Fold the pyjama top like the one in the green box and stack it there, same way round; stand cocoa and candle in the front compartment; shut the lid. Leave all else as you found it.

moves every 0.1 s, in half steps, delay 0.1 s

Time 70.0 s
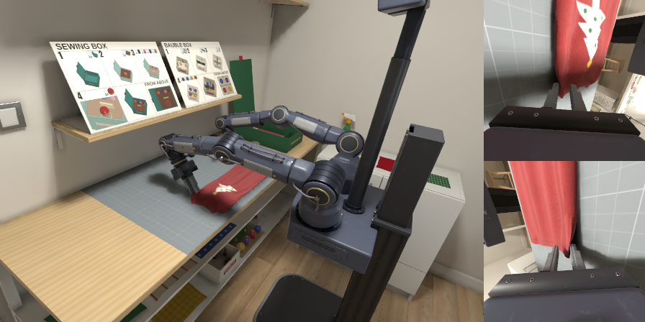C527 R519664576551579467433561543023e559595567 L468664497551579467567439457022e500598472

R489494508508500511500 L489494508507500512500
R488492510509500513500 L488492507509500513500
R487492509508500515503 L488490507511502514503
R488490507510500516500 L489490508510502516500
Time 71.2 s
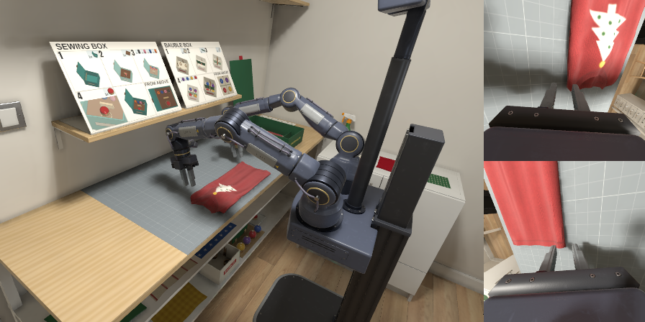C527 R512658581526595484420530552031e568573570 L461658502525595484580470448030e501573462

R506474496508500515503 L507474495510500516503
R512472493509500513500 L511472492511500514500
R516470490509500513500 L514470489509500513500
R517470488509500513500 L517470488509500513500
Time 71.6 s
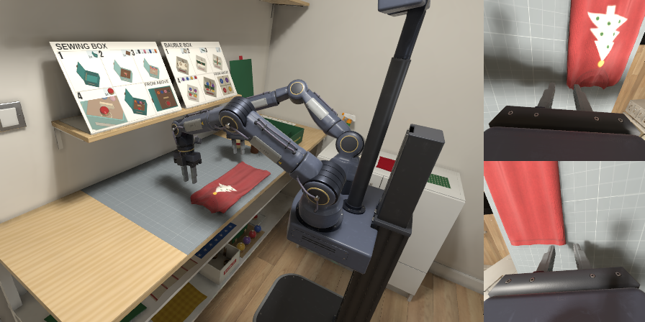C527 R513653580515598491417518554037e575563570 L462653501514599491583483446036e504562456

R516474490507500512504 L518472491507500512504
R513478491506500510500 L515478492506500510500
R512482493504500506500 L512482493504500506500
R507490495503500504500 L507490495503500504500
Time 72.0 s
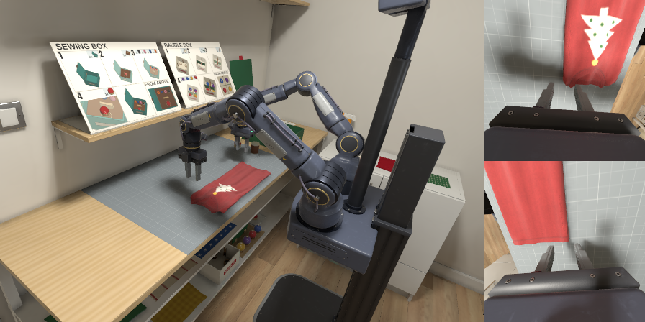C527 R516648578507600496416508554041e582554569 L465648499506600496584493446040e509552450

R504496497
hold
hold
L503498499
hold
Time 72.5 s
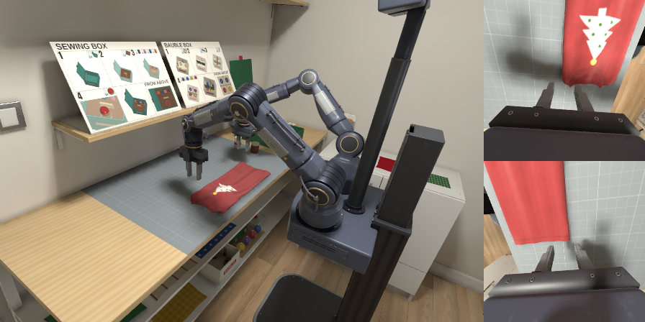C527 R517646577505600498416505554041e584552569 L466646499504600497584495445040e510550449

R500498500 L500498500
hold
L500498500
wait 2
R501498498500496500500 L509498495500494500500
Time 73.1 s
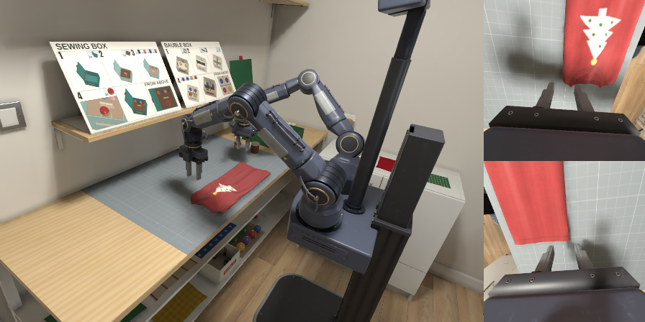C527 R517646577505600498416505554041e584552569 L465646499504600497584495445040e510551449

R501496498500490500500 L517496493502488501500
R500496496497486501500 L523496489502486501500
R499496493497484501503 L528496489501482503503
R497498492498482499500 L532496489501478503500
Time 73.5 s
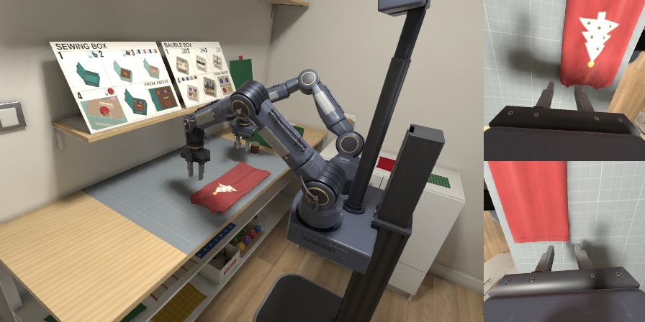C527 R516646577505600497413505549041e584552569 L468646498504600498587496451040e512548447

R496496489500478500505 L535496488503476504505
R495496488497474501500 L539496488504474502500
R494496486497472501500 L544496488504470502500
R492498485497474501500 L543496490503470504500
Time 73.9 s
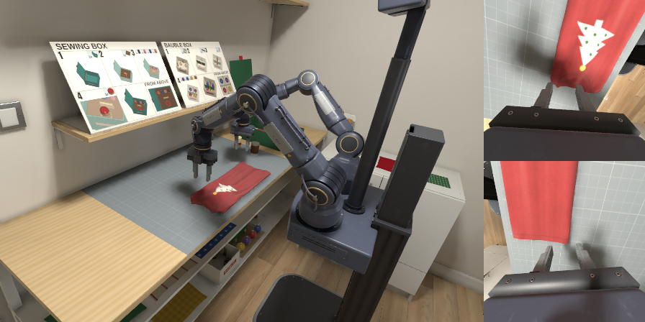C527 R515645575505600497406506535046e583553569 L475645495502600500594498467045e516543445

R491496482497472501503 L544498493503470504503
R492496480497472501500 L542498496504470502500
R490498479497472501500 L541498498504468502500
R488498479498472499500 L540498500501468503500
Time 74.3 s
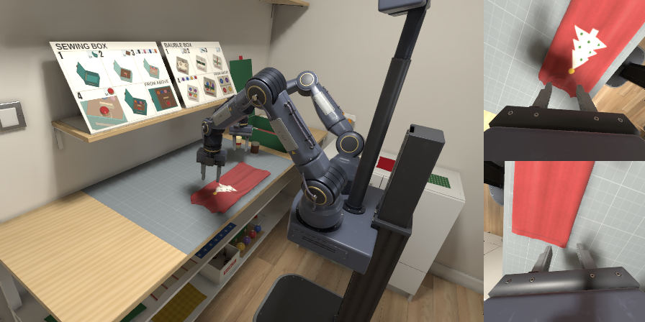C527 R513645572506600496401506515049e582554569 L484645494499600503599501489048e522538443

R488498479498472499504 L539496502501470503504
R489498477499472502500 L538498503503470504500
R490498475499472502500 L538498505504470502500
R488498474497472501500 L536498509504470502500
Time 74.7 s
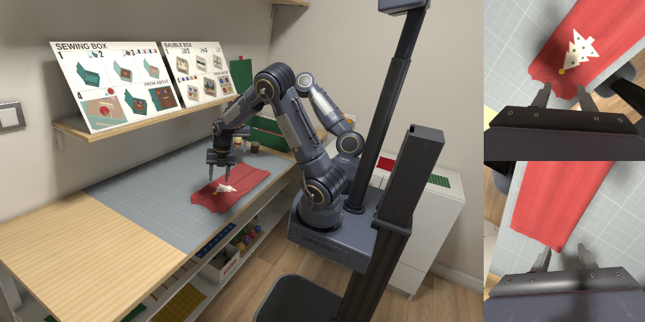C527 R510645568507600496400506495053e579556569 L492645495496600504599503512052e527534444

R486498475497472501503 L532498511503470504503
R486498475497472501500 L532498511503468504500
R488500474496472500500 L530498512504470502500
R486502471496470500500 L530502517504472502500
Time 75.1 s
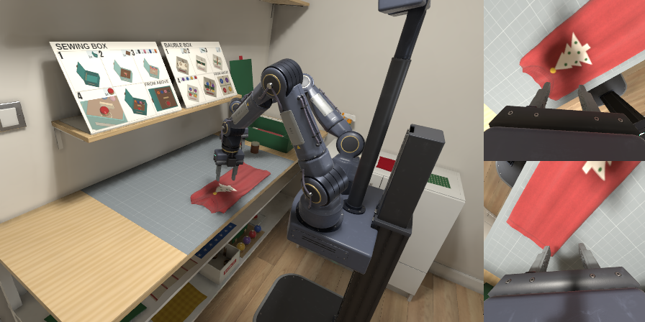C527 R507645562507600495404506474056e577558567 L499645497493600505594505534055e532531446

R485504468496470500503 L529506519505474503504
R485510463496470500500 L531510522506474501500
R485512463494470499500 L533512523506474501500
R485516459494468499500 L535516528504472500500
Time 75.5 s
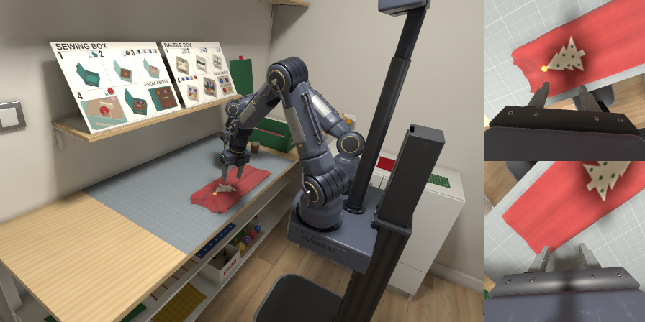C527 R504646556509599493411505454059e573561566 L504646501491599507585504552059e536530450

R485518459496470500504 L534518530504474502503
R483522454496470500500 L533522532505474503500
R483522454496470500500 L531522531506474501500
R482522455496472500500 L531522533506476501500
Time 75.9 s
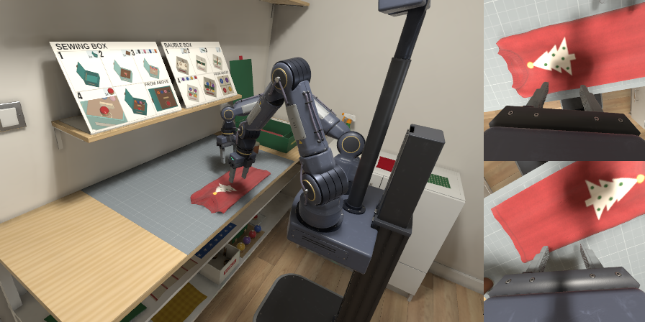C527 R500650547511599492424503435063e567566563 L511650507489599508573503568062e540531459

R485520459496476500500 L527520531504478502500
R487520462496478498500 L525518530504480502500
R487516467496480498503 L521516526504484502503
R489514472497484501500 L518514522504486500500
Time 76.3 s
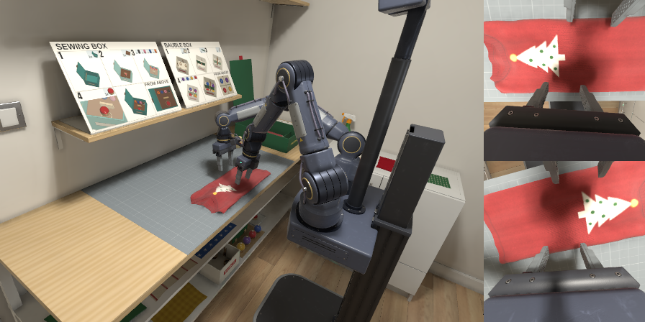C527 R497654540513599491436501423063e561571559 L516654513487599509562502578062e545533468

R492510476497488501500 L514510516503490499500
R496504485 L509504509502494501500
R500502496500496500500
R502500501
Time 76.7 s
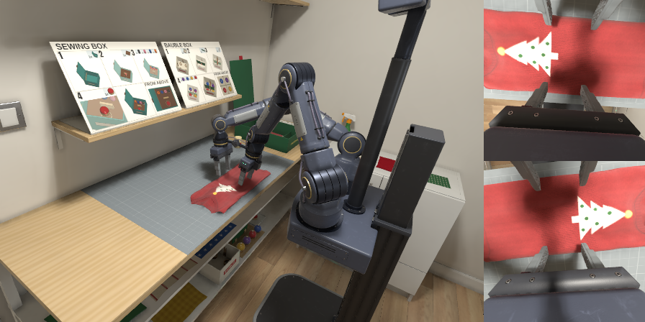C527 R495657534515598490445500416066e558574557 L519657518485598509555500584065e548534473

R503498499500500500500 L501500498
hold
hold
hold
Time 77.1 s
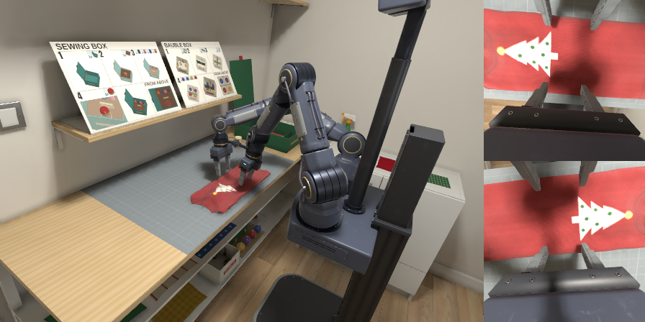C527 R495657534515598491446500416066e558574557 L519657518485598510554500584065e548534473

R502502501 L502500501
R502506501 L502506501
R502510501 L502510501
R502510501 L502510501
R502510501 L502510501
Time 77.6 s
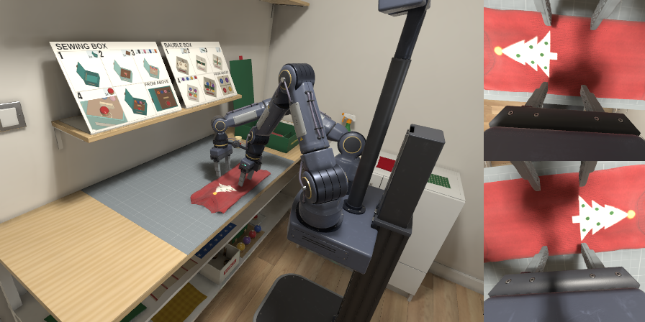C527 R495659534515598491446500416066e558575557 L520659518485598510554500584065e548535474

R503510499 L503510499
R503512499 L503510499
R503512499 L503510499
R503510499499500502500 L502510501
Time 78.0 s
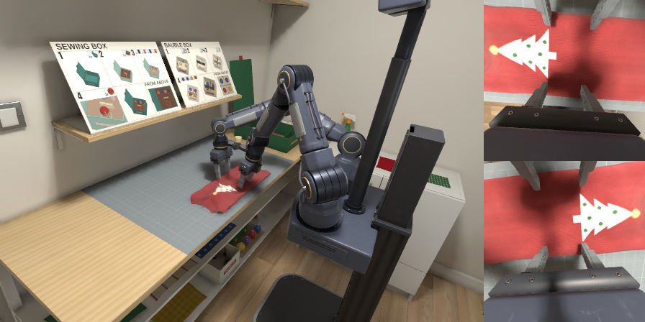C527 R495661535515598491446500416066e558576557 L520661518485598510554500584065e548536476

R503510499 L502510501
R502510501 L503510499
R500510500 L503510499
R501510498 L501512498
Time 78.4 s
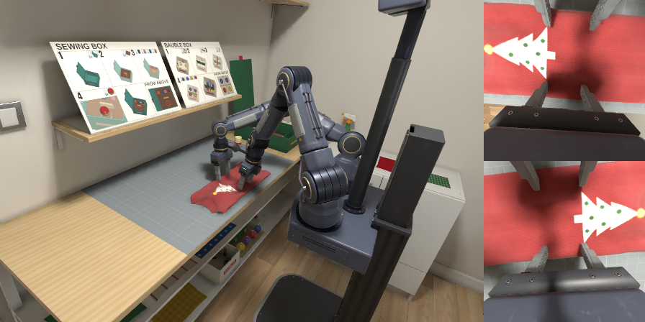C527 R495664535514598490446499416066e558577558 L520664519485598510554500584065e547538478

R501510498 L501512498
R503510499 L501510498
R501510498 L501510498
R501510498 L501510498
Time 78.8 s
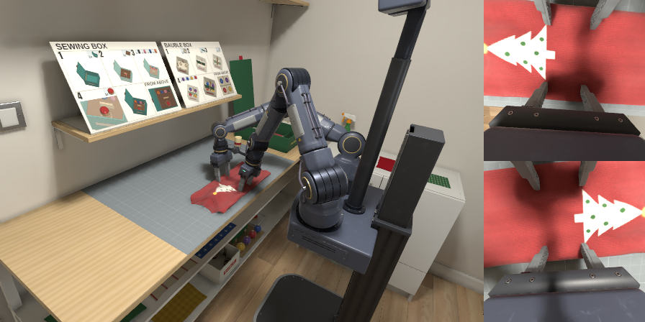C527 R495666535514598490446500416065e557578557 L520666519485598510554500584065e547539480

R501510498 L501510498
R503510499 L502510501
R503510499 L502510501
R501498498500500500497 L501498498
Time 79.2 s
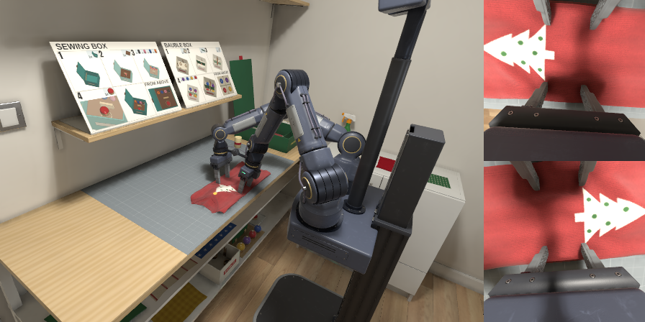C527 R495668535514599490446499416066e557579557 L520668519485598510554500584065e546541482

R503498499500500500490
R503500499500500500490
R503500499500500500490
R501498498500500500509
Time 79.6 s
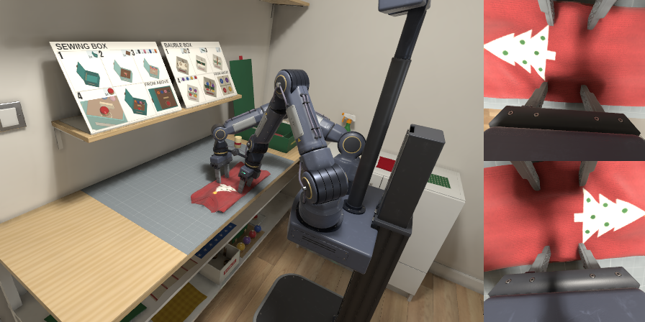C527 R495668535514599490446500416056e557579557 L520668519485598510554500584065e546541482

hold
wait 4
R503500499
R503502499 L502502501
R503504499
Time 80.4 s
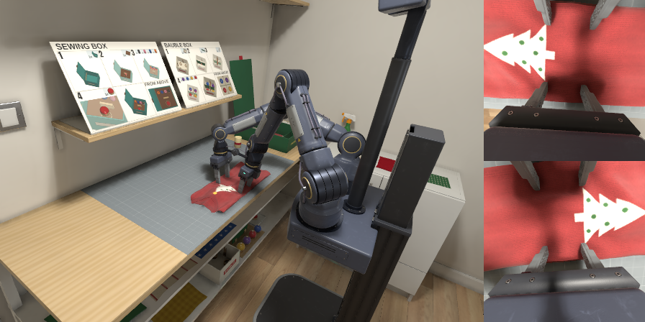C527 R495668535514598490446500416065e557579557 L520668518485598510554500584065e546541481

R503504499 L500502500
R503506499 L500504500
hold
R503506499500500500493 L501504498500500500492
hold
